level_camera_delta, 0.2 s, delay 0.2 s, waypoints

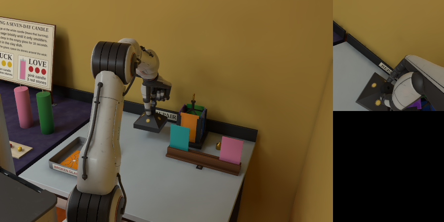R -38 675 1338, 0 100 0, 31 0 95, 18, tips 21 38 176, 21 91 178, 9 63 89, -14 60 80, -31 59 73. Base. Camera 1667, 2 45 89, 100 -4 0

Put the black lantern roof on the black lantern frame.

R529413496500500500485t502522494i503479494m500500500r500500500l501500500 B500500500
